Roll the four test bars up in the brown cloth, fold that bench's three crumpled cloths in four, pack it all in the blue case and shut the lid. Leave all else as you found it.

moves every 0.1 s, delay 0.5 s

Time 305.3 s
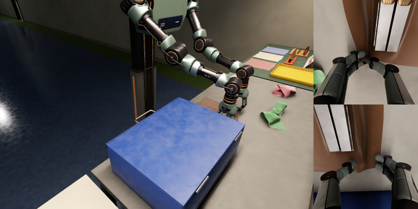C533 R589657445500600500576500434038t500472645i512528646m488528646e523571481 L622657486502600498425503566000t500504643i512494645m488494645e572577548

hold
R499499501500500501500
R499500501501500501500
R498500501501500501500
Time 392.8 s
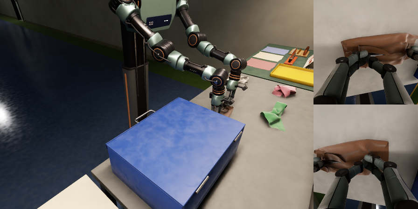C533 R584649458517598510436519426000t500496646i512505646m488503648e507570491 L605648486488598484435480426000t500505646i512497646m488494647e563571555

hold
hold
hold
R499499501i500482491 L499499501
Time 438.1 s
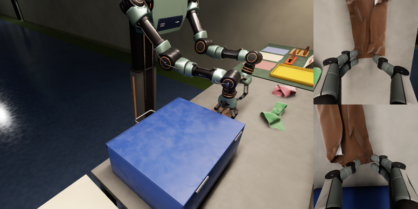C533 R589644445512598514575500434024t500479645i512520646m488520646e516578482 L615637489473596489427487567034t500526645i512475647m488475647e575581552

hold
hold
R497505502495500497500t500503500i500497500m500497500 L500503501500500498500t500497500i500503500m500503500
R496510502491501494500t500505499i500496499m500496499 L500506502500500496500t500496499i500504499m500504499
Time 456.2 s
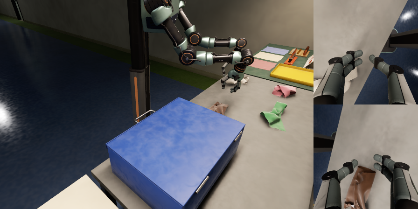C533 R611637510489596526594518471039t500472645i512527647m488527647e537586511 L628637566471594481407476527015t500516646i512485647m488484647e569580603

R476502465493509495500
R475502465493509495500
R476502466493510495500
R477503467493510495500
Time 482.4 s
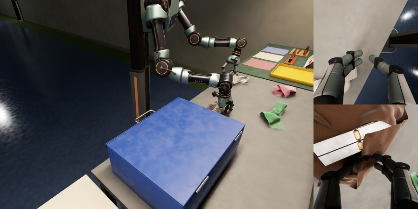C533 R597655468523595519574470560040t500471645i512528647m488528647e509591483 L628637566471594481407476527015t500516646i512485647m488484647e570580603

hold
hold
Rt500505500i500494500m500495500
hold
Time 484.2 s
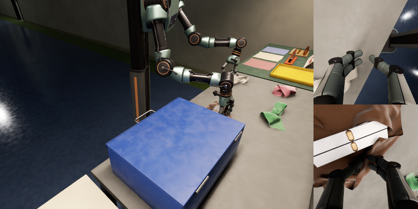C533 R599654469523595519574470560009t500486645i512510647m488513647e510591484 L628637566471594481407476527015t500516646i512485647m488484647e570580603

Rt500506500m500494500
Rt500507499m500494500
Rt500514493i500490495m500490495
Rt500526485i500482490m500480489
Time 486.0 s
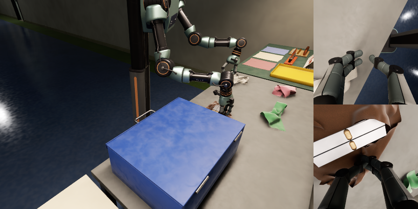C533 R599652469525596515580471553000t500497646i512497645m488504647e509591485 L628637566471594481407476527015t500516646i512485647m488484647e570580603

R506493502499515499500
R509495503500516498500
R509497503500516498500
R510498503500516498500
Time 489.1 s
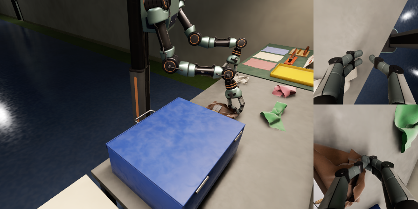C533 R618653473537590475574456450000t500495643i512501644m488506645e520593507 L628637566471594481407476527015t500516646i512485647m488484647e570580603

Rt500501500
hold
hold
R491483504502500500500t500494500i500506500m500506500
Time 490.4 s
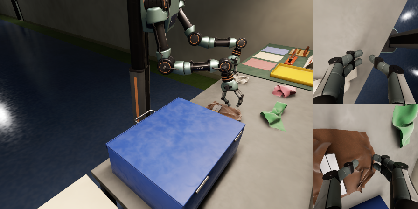C533 R606640476533593486576465446034t500474646i512525646m488525647e508596503 L628637566471594481407476527015t500516646i512485647m488484647e570580603

R498499502
hold
R497500500
R483504497497501500500
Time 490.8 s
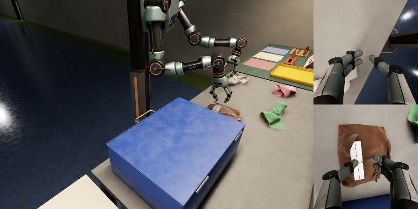C533 R589635479525597504580482443034t500474646i512525646m488525647e497594491 L628637566471594481407476527015t500516646i512485647m488484647e570580603

R467508495495501500500
R458510495494501499500
R458511495493501499500
R459511495493501499500
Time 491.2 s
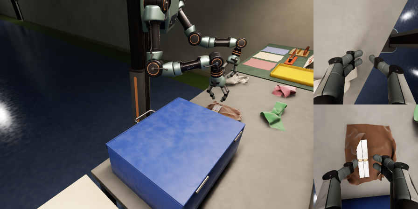C533 R588634479524597506581484443034t500474646i512525646m488525647e497594490 L628637566471594481407476527015t500516646i512485647m488484647e570580603

R462510495493500500500
R476506497496500500500
R491502500
hold
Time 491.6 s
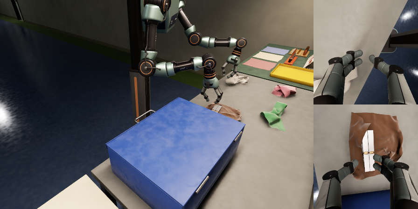C533 R574638477525597499580479443034t500474646i512525646m488525647e479591488 L628637566471594481407477527015t500516646i512485647m488484647e570580603

hold
R502501497505501503500
R504502494511503506500
R505502492513503508500
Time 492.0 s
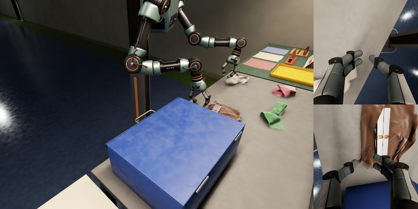C533 R562642475525596492579475445034t500474646i512525646m488525647e468587486 L628637566471594481407476527015t500516646i512485647m488484647e570580603

R505502492514503508500
R505502493514503508500
R505501493514503508500
R505501493513503508500
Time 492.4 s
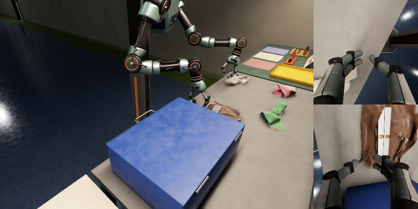C533 R563642474522597496579480443034t500474646i512525646m488525647e471586481 L628637566471594481407477527015t500516646i512485647m488484647e570580603

R505501493512502507500
R503501497508501504500
hold
hold
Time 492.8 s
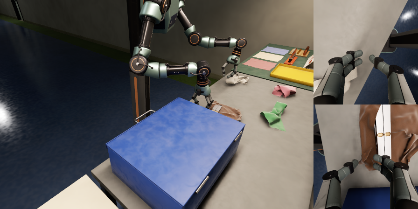C533 R565644471511598515578501437034t500474646i512525646m488525647e481585473 L628637566471594481407477527015t500516646i512485647m488484647e570580603

hold
hold
hold
R501499501 B500500499
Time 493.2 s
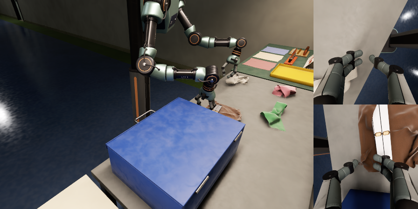C533 R567644469504596529576517437034t500474646i512525646m488525647e487585470 L628637566471594481407476527015t500516646i512485647m488484647e570580603

R503499503 B500500497
R504499505500499500500 B500499495
R505499506500498500500 B499499492
R507499507500498500500 B499498490
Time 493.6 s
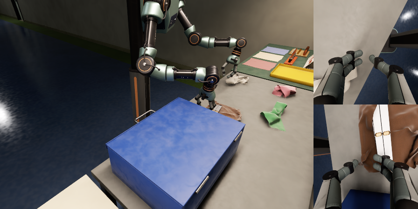C533 R566644469504596529576516437034t500474646i512525646m488525647e487585470 L628637566471594481407476527015t500516646i512485647m488484647e570580603

R509499508500498500500 B499498488
R511498510500497500500 B499498486
R514498511500497500500 B499498484
R514499512500497500500 B499497483
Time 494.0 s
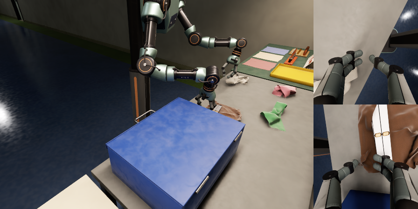C533 R567644470503596529575517437034t500474646i512525646m488525647e487586472 L628637564471594482407476528015t500516646i512485647m488484647e570580602

R515499513500496500500 B498497482
R516499514500496500500 B498497480
R517499515499496500500 B498497478
R518499516499495500500 B499496477
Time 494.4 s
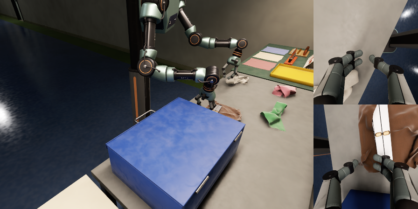C533 R567644469503596529575517437034t500474646i512525646m488525647e489589476 L627637559470594483408476531015t500516646i512485647m488484647e570580598

R520499516500495500500 B498496476
R520499516500495500500 B498496476
R520499516500495500500 B498497476
R519498518500495500500 B498497475
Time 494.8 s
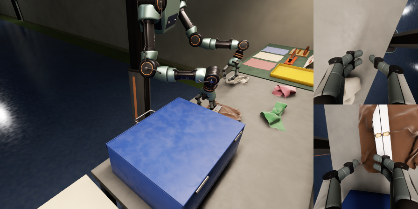C533 R567644469503595529575517436034t500474646i512525646m488525647e491592482 L625637550469594485410477536015t500516646i512485647m488484647e570580593

R520498518500495500500 B498496475
R519499517499495500500 B498496476
R519499515499495500500 B498496477
R519499515500495500500 B498497476
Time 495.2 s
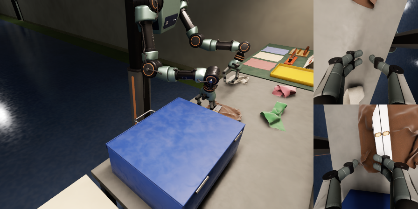C533 R567645469503596529575517437034t500474646i512525646m488525647e494593487 L622637540468594487413476543015t500516646i512485647m488484647e570580586

R518499515500496500500 B499497477
R517499515500496499500 B499497479
R517499515500496499500 B498496479
R515499513500496500500 B498497481
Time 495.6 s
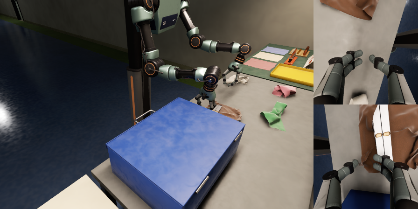C533 R567644470503596529576517437034t500474646i512525646m488525647e496593492 L618637530467594489416476549015t500516646i512485647m488484647e570580579

R513498512500497500500 B499497482
R512498511499497500500 B499498484
R511499509499497500500 B499498487
R510500508500498500500 B499498489
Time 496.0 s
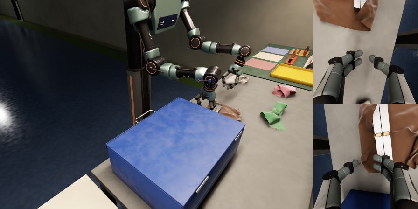C533 R567644470503596529576517437034t500474646i512525646m488525647e497591495 L614637521467594491419476554015t500516646i512485647m488484647e569580573

R508499507500498500500 B499498490
R505499505 B499499492
R503499504 B500500494
hold
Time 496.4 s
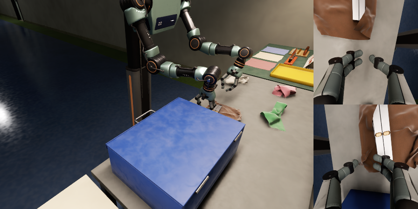C533 R567644469503596529575517437034t500474646i512525646m488525647e499590497 L610637514466594493422476558015t500516646i512485647m488484647e568580569

R501499502
hold
hold
hold
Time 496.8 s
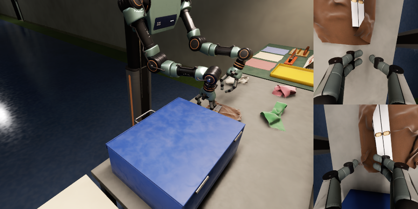C533 R567644469503596529575517436034t500474646i512525646m488525647e499589498 L607637510466594494424477560015t500516646i512485647m488484647e568580567

R500499501
R505499501500499500500 B497500497
R511499501500498500500 B494500492
R516498502500497500500 B490500487
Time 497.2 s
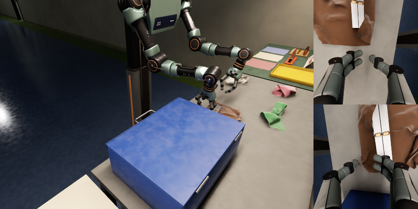C533 R567644469503596529575517436034t500474646i512525646m488525647e499588498 L608637510466594494424476561015t500516646i512485647m488484647e568580567

R517498503500497500500 B488500484
R520498503500497499500 B487500483
R519499503499497499500 B488500484
R516499502 B490500487
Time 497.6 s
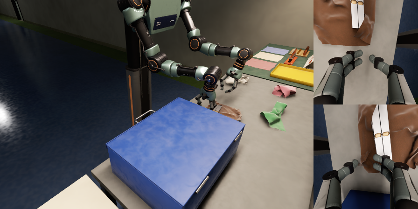C533 R568645469503596529575517436034t500474646i512525646m488525647e500587498 L607637510466594494424476561015t500516646i512485647m488484647e567580567

R511499501500499500500 B493500491
R506499501
hold
hold
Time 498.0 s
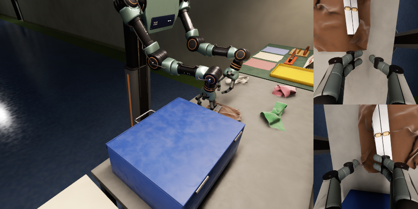C533 R567644469503596529575517436034t500474646i512525646m488525647e500582498 L600637507466594496427477564015t500516646i512485647m488484647e562580566

hold
hold
hold
L501504494496499495500t500507500i500493500m500493500
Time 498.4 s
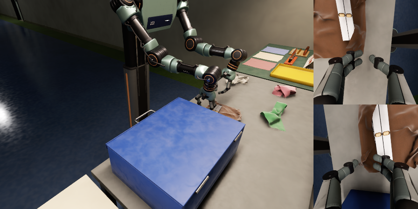C533 R567644469503596529575517436034t500474646i512525646m488525647e500580498 L596637506466594496429477566015t500516646i512485647m488484647e561580566

L504510487493499491500t500510500i500490500m500491500
L505513484492499489500
L506511485492499489500
L503507491495499493500
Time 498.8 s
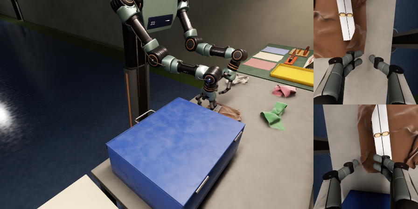C533 R567644469503596529575517436034t500474646i512525646m488525647e500581498 L597637506466594496429477566015t500516646i512485647m488484647e561580566

hold
hold
hold
B496500500
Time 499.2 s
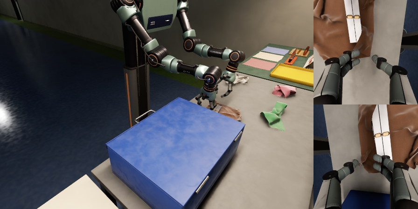C533 R567644469503596529575517436034t500474646i512525646m488525647e500581498 L599641501477597487426491566032t500525646i512476647m488477647e557582566

B487500500
B478500501
L497497503499500499500 B478499501
hold
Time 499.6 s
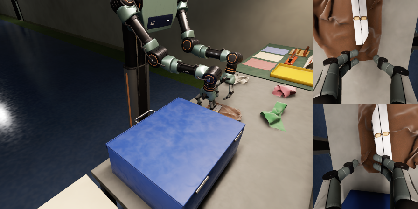C533 R567644469503596529575517436034t500474646i512525646m488525647e500581498 L600643499481597484425496566034t500526646i512475647m488476647e556582566

hold
L504503496
hold
hold
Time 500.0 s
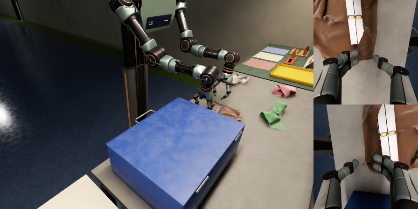C533 R562644474503596529575517436034t500474646i512525646m488525647e494581503 L595643504482597484425497566034t500526646i512475647m488476647e550583571

hold
hold
hold
hold
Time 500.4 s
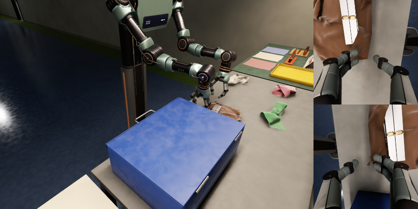C533 R562645474503596529575517436034t500474646i512525646m488525647e494580502 L595644503482597484425497566034t500526646i512475647m488476647e550582571

hold
R500501499500501500500t500501500m500499500 L501501499
R499504498498506498500t500505500i500496500m500495500 L503506495500500497500
R499508495497511496500 L507512489500500493500
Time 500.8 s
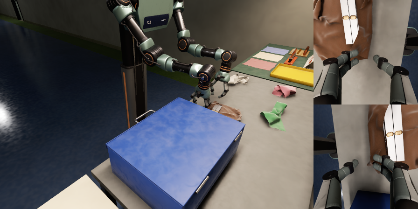C533 R561644475503596529575517436034t500474646i512525646m488525647e494581503 L594642504482597484425497566034t500526646i512475647m488476647e549583572

R500512493496514496500i500496500 L510516485501499491500
R501512492496513496500t500503499m500498499 L511516484501499492500
R501507494498508497500t500507498i500495499m500495499 L507510490500500495500
R500502498t500501500i500499500m500499500 L503503497
